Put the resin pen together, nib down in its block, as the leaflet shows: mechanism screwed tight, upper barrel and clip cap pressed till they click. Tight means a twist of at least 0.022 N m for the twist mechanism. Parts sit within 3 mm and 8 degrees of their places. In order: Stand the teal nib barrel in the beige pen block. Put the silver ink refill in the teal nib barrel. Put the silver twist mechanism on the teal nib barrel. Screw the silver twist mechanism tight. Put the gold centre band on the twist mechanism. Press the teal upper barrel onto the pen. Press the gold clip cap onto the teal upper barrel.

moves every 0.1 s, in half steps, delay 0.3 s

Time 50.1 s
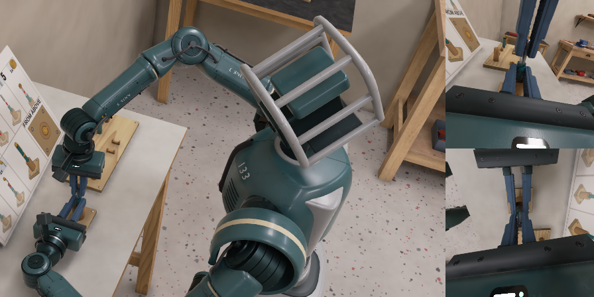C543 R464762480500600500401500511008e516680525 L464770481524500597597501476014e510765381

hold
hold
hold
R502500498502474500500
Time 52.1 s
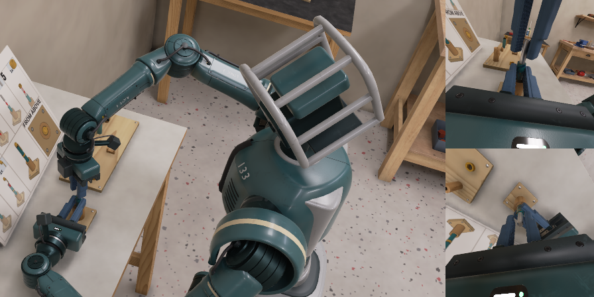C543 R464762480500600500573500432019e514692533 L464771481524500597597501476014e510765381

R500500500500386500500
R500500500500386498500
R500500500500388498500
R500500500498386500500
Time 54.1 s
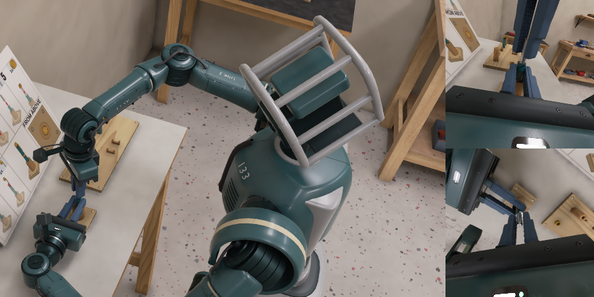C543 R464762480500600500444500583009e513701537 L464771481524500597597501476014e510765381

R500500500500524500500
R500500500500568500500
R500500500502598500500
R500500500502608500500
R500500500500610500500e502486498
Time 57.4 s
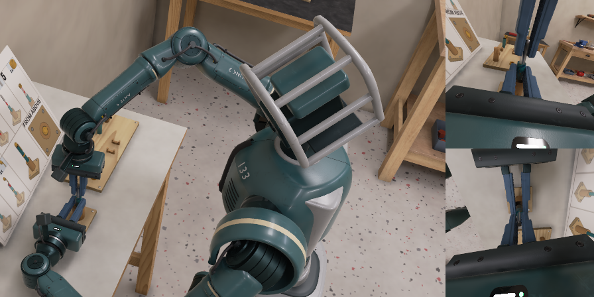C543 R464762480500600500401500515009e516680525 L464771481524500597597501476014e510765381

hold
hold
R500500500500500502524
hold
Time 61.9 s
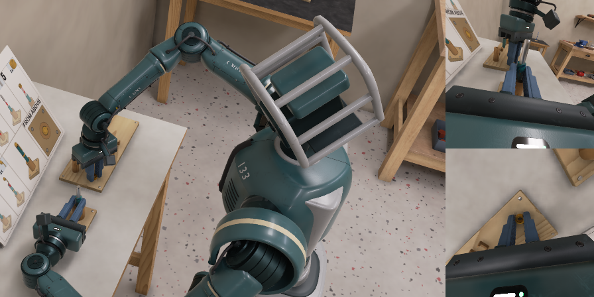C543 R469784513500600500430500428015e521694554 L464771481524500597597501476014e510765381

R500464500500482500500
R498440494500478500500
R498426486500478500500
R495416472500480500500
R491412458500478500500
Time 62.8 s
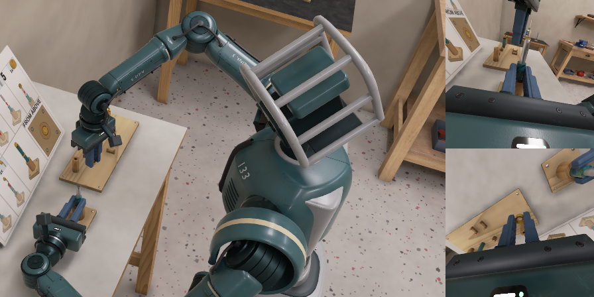C543 R468763508500600500448500415015e523685552 L464771481524500597597501476014e510765381

R486490416500478500500
R489506434500478500500
R493514460498482500500
R498514480498488500500
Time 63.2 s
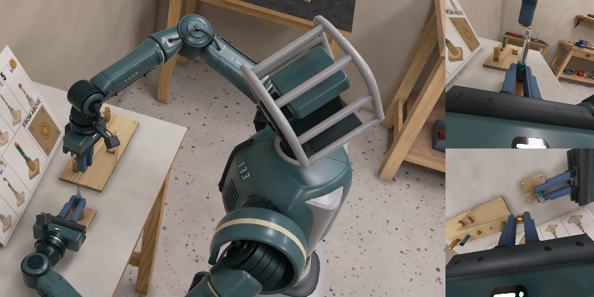C543 R465752490500600500462500408015e519682539 L464771481524500597597501476014e510765381

R500510496500494500500
hold
R498500500
hold
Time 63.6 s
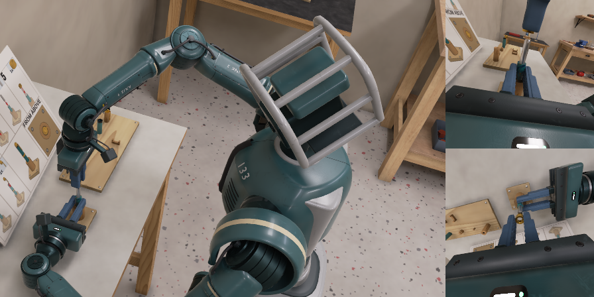C543 R464754480500600500474500403015e516685532 L464771481524500597597501476014e510765381

R500500500
hold
R502504500
R504506500
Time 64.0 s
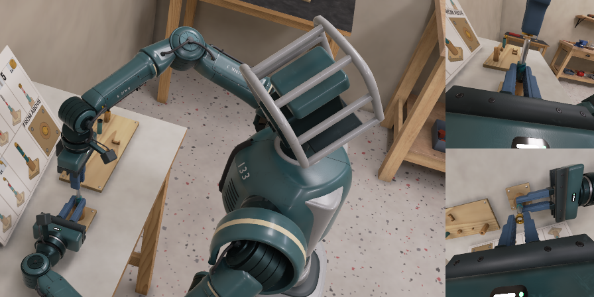C543 R464754480501600500475500403015e515685531 L464771481524500597597501476014e510765381

R504510500
R500512500
R500512500
R500512500
R500514500
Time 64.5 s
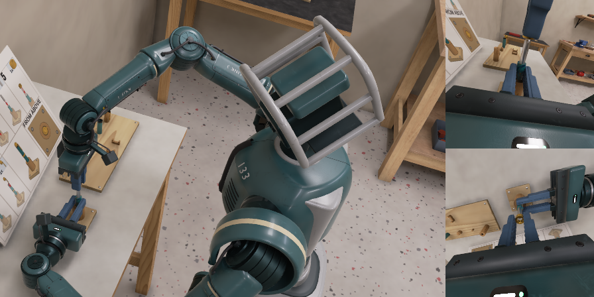C543 R464756480500600500475500403015e515685532 L464771481524500597597501476014e510765381

R500512500
R500512500
R500512498
R500512498
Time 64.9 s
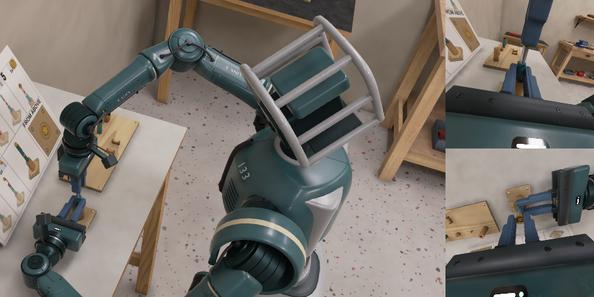C543 R464758480500600500475500403015e515687532 L464771481524500597597500476014e510765381

R500510500
R500512500
R500512500
R500512500
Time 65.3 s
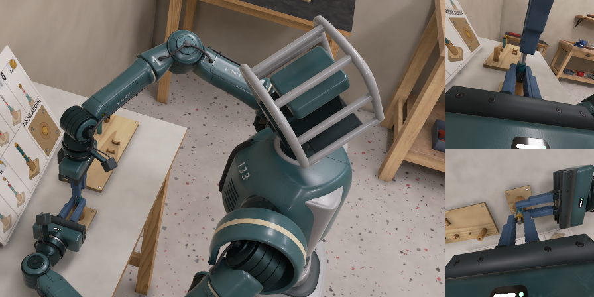C543 R464761480501600500475501403015e514688531 L464771481524500597597501476014e510765381

R500512500
R500512500
R500510500
R500506500
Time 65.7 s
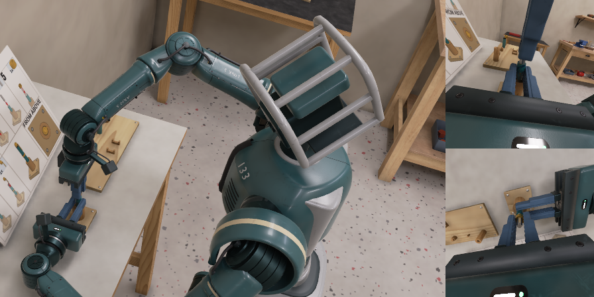C543 R464763480501600500475500403015e514689531 L464771481524500597597501476014e510765381

hold
hold
R500502500500500500516
hold
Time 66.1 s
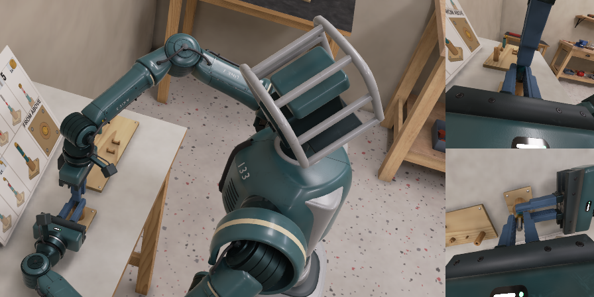C543 R464765480500600500475500403015e514690531 L464771481524500597597501476014e510765381

hold
hold
R500494500
R500476500
R500456504
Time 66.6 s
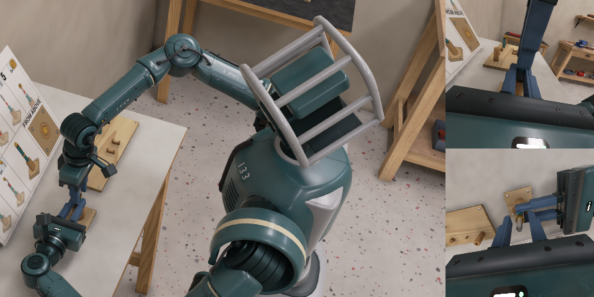C543 R464766480500600500475500403031e514690531 L464771481524500597597501476014e510765381

R498444522
R499446548
R502466578
R502488598
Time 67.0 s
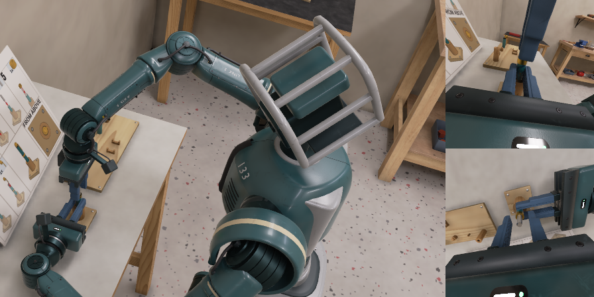C543 R464761480500600500475500403031e515688532 L464771481524500597597501476014e510765381

R502504608500500500500
R502508608
R502512606e533502561
R502514608
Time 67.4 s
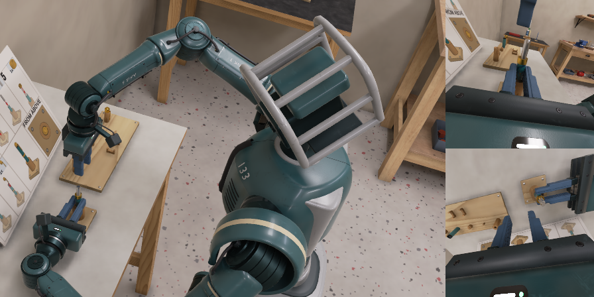C543 R464753495500600500475500403031e519684543 L464771481524500597597501476014e510765381

R502516608
R502520606
R502524604
R502526606
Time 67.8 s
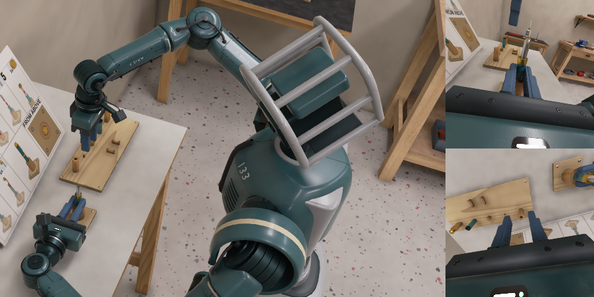C543 R465755517500600500475500403031e526685557 L464771481524500597597501476014e510765381

R502530602
R504536596
R503540576
R501538556
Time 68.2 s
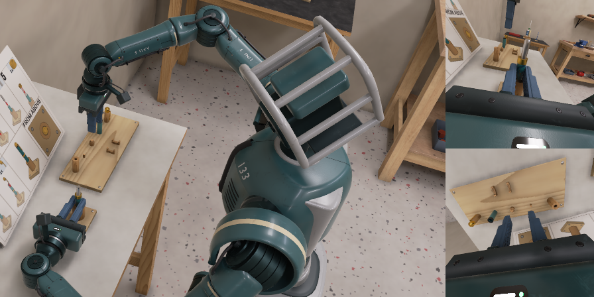C543 R465760540500600500475500403031e532689567 L464771481524500597597501476014e510765381

R499530532
R500522514e498504500
hold
hold
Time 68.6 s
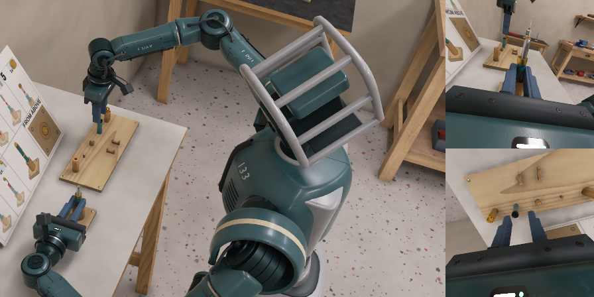C543 R465768557500600500475500403031e536695573 L464771481524500597597501476014e510765381

hold
R500502500500500500496
R502508498
R504518496
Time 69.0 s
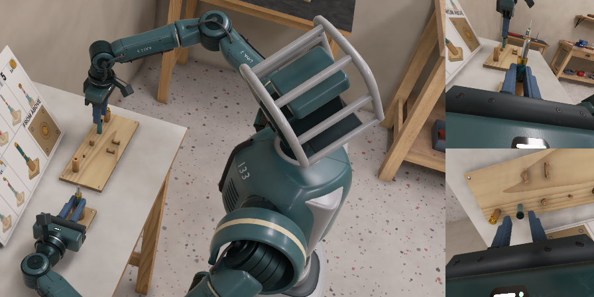C543 R465771558500600500475500403031e536695573 L464771481524500597597501476014e510765381

R504526498
R502532500
R500526500
R500516500
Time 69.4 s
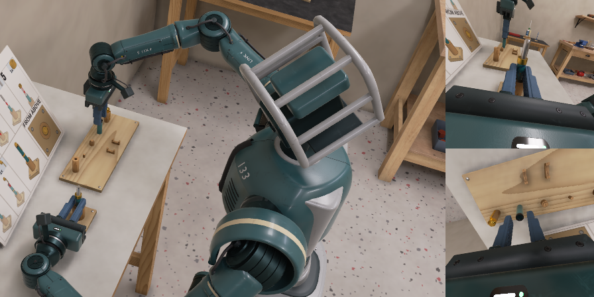C543 R466773558500600500475500403027e535696573 L464771481524500597597501476014e510765381

hold
hold
R500500500500500500473
hold
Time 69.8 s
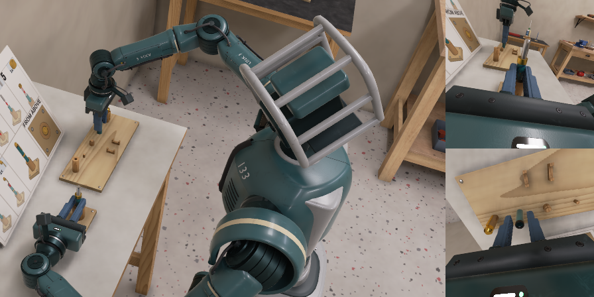C543 R466778558500600500475500403027e535699573 L464771481524500597597501476014e510765381

hold
hold
hold
hold
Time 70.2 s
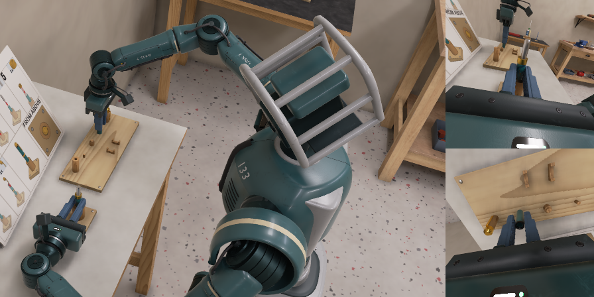C543 R466778558500600500475500403015e535699573 L464771481524500597597501476014e510765381

R500484500
R498464498
R498438490
R498422476
R499418452
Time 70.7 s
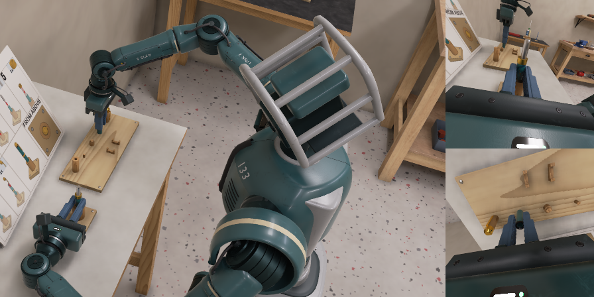C543 R466777558500600500475500403014e535698573 L464771481524500597597501476014e510765381

R499426428
R496438410
R496450400e475464458
R496462394e473466453
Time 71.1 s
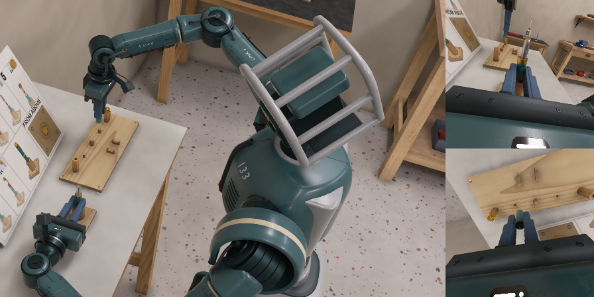C543 R466762553500600500475500403014e536691572 L464771481524500597597501476014e510765381

R498470394
R498476390
R496480388
R496486390
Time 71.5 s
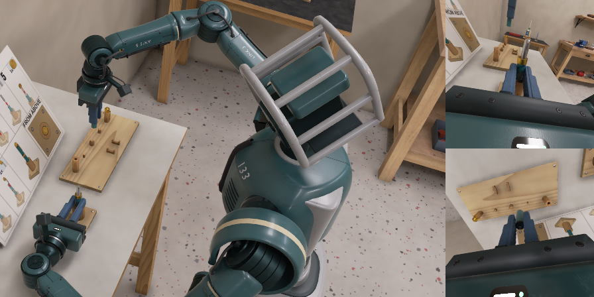C543 R465751532500600500475500403014e531684564 L464771481524500597597501476014e510765381

R496490388
R498496388
R498500390
R496506406
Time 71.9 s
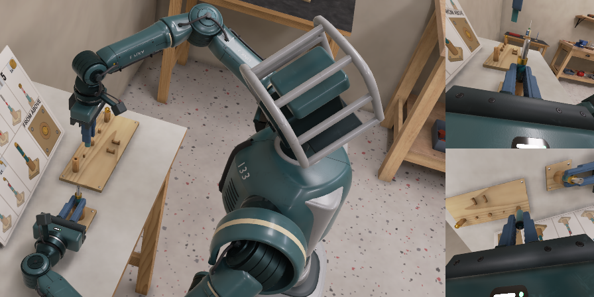C543 R465746509500600500475501403014e524680551 L464771481524500597597501476014e510765381

R497512428
R499514454
R500512476
R500508492
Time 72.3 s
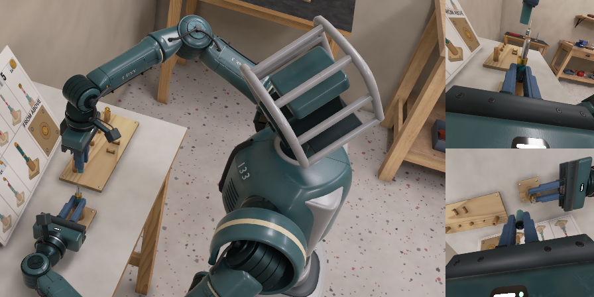C543 R464746486501600501475501403014e518681536 L464771481524500597597501476014e510765381

hold
hold
hold
R500500500
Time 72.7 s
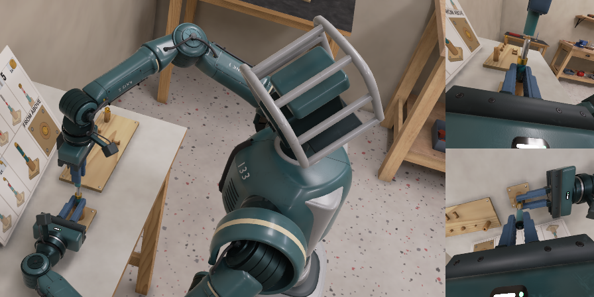C543 R464749480500600500475500403014e516683531 L464771481524500597597501476014e510765381

R500502500
R502506500
R502510500
R502512500
R500512500
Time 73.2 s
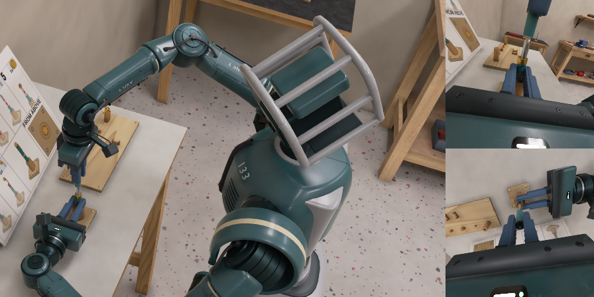C543 R464749480500600500475500403014e516683532 L464771481524500597597501476014e510765381

R500512500e500498498
R500512500
R500512500
R500514500
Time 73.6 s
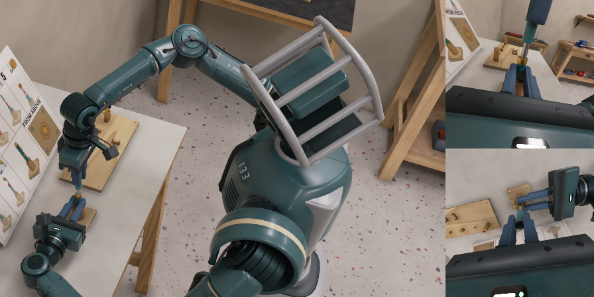C543 R464752480500600500475500403014e516683532 L464771481524500597597500476014e510765381

R500514500
R500516500
R500516500
R500516500
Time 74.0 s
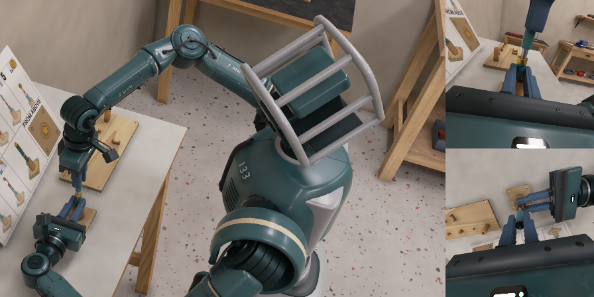C543 R464754480500600500475500403014e516684532 L464771481524500597597500476014e510765381

R500520500
R500522500
R498524500
R500522500
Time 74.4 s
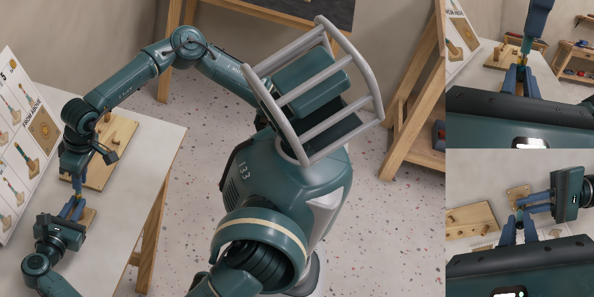C543 R465755480500600500475500403014e515684532 L464771481524500597597501476014e510765381

R500520500
hold
hold
R498504500
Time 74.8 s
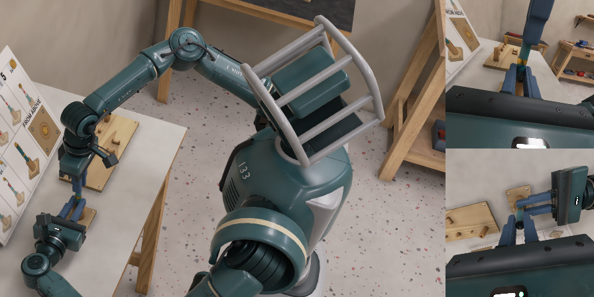C543 R465757480500600500475500403014e515685531 L464771481524500597597501476014e510765381

R498494500
R498492500
hold
L500502500
hold
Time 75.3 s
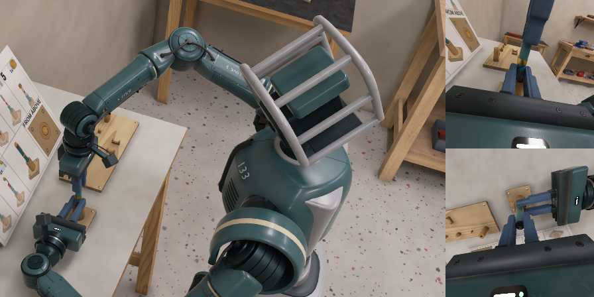C543 R464757480501600500475500403014e515685532 L464770481524500597597500476014e510765381

hold
R500500498
R500504498500500502517
hold
R500502500
hold
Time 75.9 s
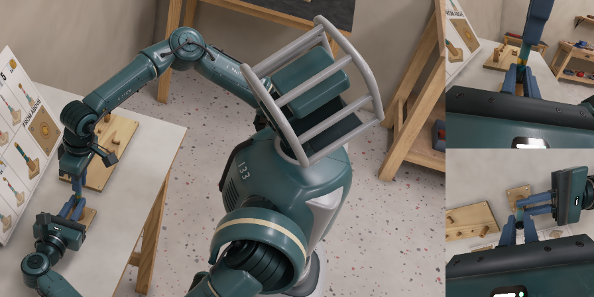C543 R464757480501600500475501403014e515685531 L464770481524499597597500476014e510765381

R500498502
R500480500
R500460506
R501456534500502500500
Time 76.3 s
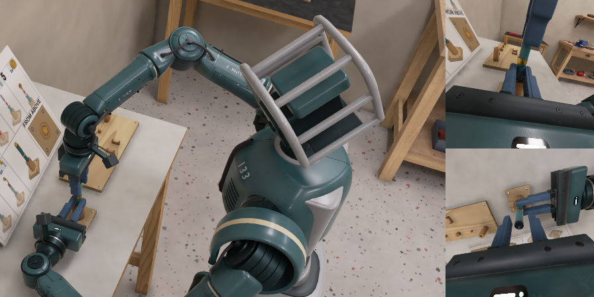C543 R464757480500600500475500403031e515685531 L464771481524500597597500476014e510765381

R503466566500504500500
R506482592500506500500
R506496604500506498500
R506506608500506498500
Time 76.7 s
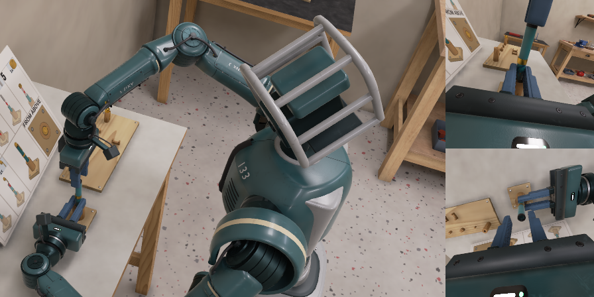C543 R464751482500600500475500403031e517682534 L464770481524500597597501476014e510765381

R506508608500506500500
R506510606500506500500
R506512606500506500500e535504555
R506514606502506500500
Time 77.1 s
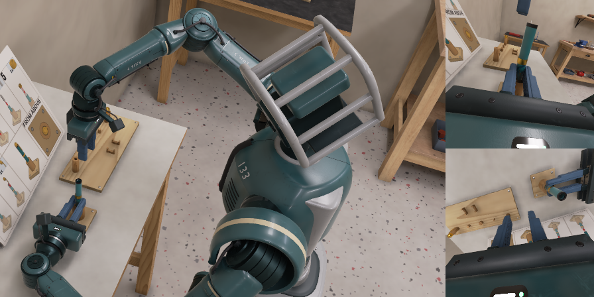C543 R465749503500600500471500404031e523681549 L464770481524500597597501476014e510765381

R506516608502506500500
R506520606500506498500
R506522606500506500500
R506524602500506500500
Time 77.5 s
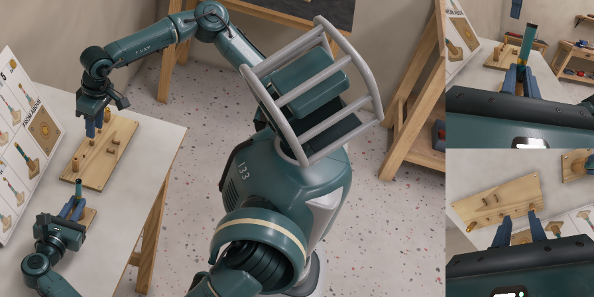C543 R467751526499600500466500406031e531682562 L464771481524500597597500476014e510765381

R508528600500506500500
R506536602502506500500
R506542596502506500500
R505546576500506500500
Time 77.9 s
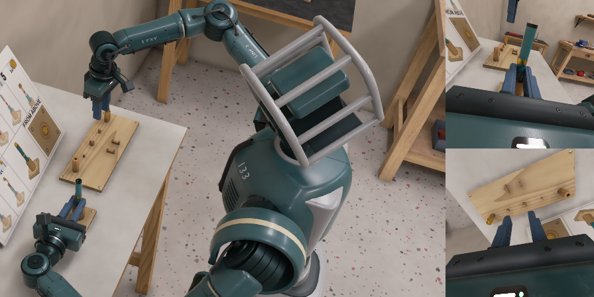C543 R468756548500600499462499407031e537687571 L464770481524500597597501476014e510765381

R503544554500506500500e504518508
R501532528502504500500
R500522512502504500500
R500512502
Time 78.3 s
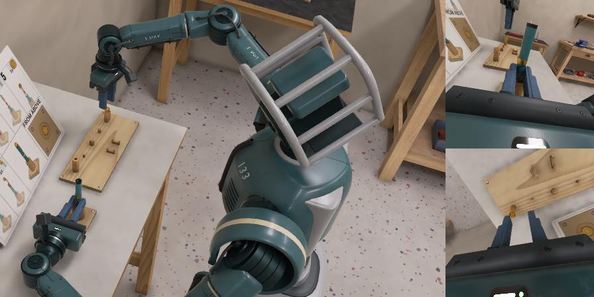C543 R469764568500600499458499409031e541693577 L464771481524500597597501476014e510765381

hold
hold
hold
R500504500500500500495
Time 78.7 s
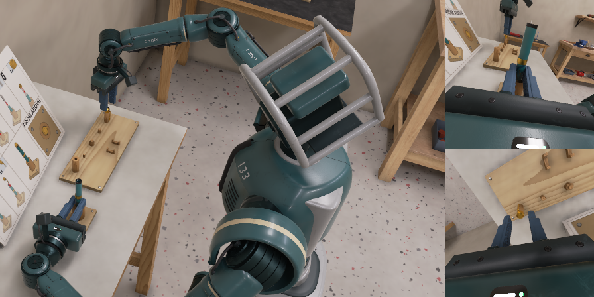C543 R469770572500600500455500410031e541695577 L464771481524500597597501476014e510765381

R498510500
R498518498
R500520498
R502516500
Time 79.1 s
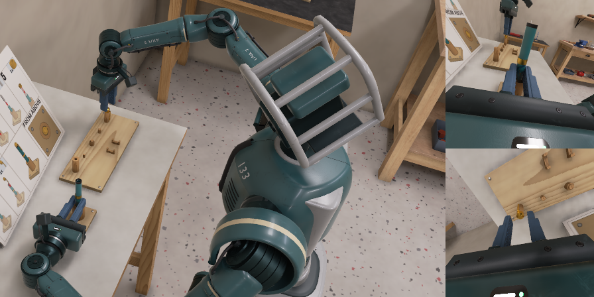C543 R469770572500600500455500410026e541695577 L464771481524500597597501476014e510765381

R500510500
hold
hold
R500500500500498500474
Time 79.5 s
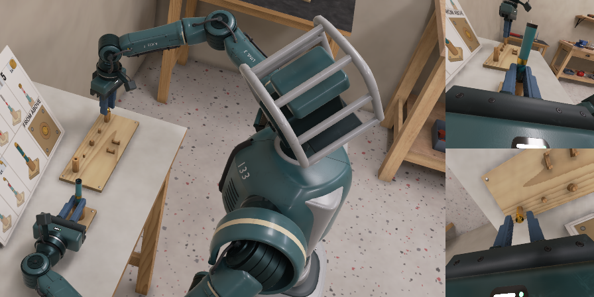C543 R469774571500600500455500410026e540697577 L464771481524500597597501476014e510765381

hold
hold
R500500500
hold
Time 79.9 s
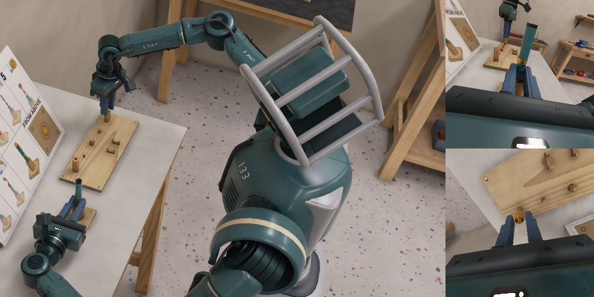C543 R469774571500600500456500410017e540697577 L464771481524500597597501476014e510765381

hold
R500486500
R500468500500498500500
R500446498500486500500
R500430492500472500500
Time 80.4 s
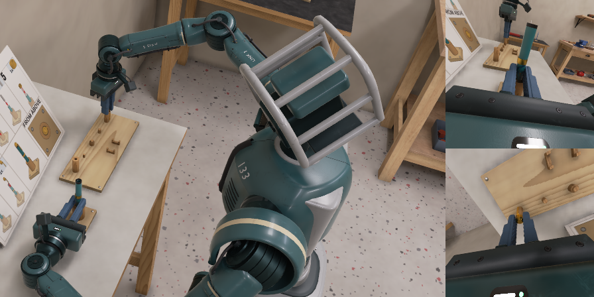C543 R469774571500600500456500410013e540697577 L464771481524500597597501476014e510765381

R497426472500464500500
R497432448500464500500
R495442428500464500500
R494452418498462498500
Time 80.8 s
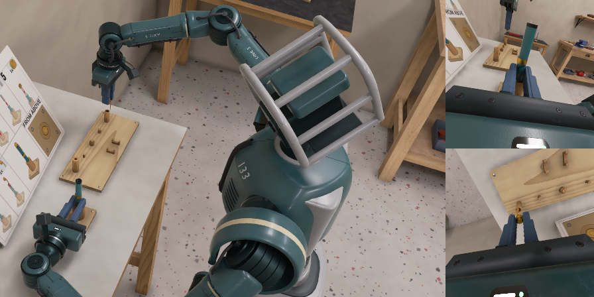C543 R469762570500600500469500405013e542693577 L464771481524500597597501476014e510765381

R494464414498464498500
R494468410500464500500e477476470
R494474408500464500500e475476466
R494476406498462500500
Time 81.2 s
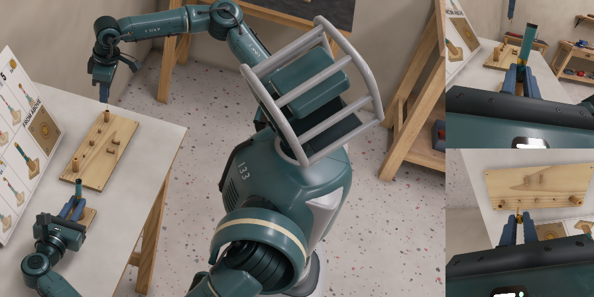C543 R468750555500600500496500400013e540687574 L464771481524500597597501476014e510765381

R494480408498464500500
R494484408500464500500
R494486406500464500500
R494490404498464500500
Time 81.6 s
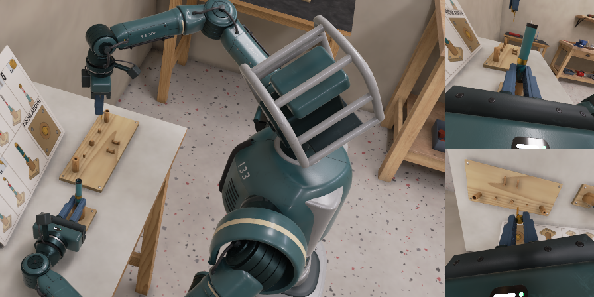C543 R467745535500600500523500403013e535683567 L464770481524500597597501476014e510765381

R494492406498464500500
R494494406500464500500
R496498404500464500500e469496441
R496502404500464500500e471498437
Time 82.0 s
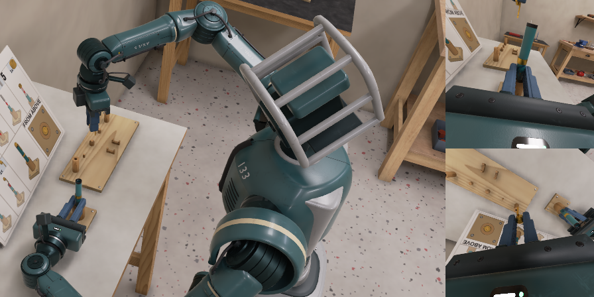C543 R466742515500600500548500412013e528681558 L464771481524500597597501476014e510765381

R494508406498464500500e471504437
R494516408498462500500e471514439
R497524426498462500500
R497528448500464502500
